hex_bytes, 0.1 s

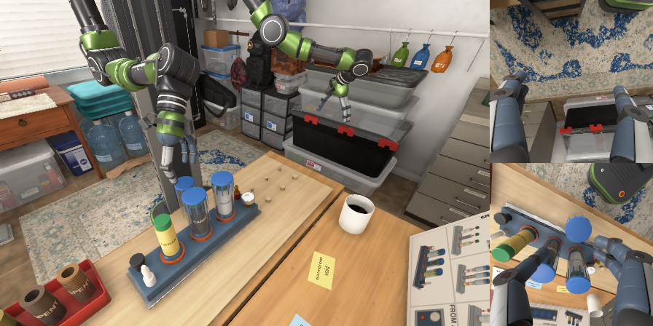R -161 339 448, 0 100 0, 21 0 98, 68, tips 0 -43 145, 12 42 146, -12 41 146. L 388 413 941, 0 100 0, -55 0 84, 126, tips 0 75 145, 12 -74 147, -12 -74 147. Base. Camera 1383, 0 59 81, 100 1 0

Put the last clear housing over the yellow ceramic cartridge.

81A81A852800800800759800800800800800800800800800800800800800800800000800800800800800800800800800800800800
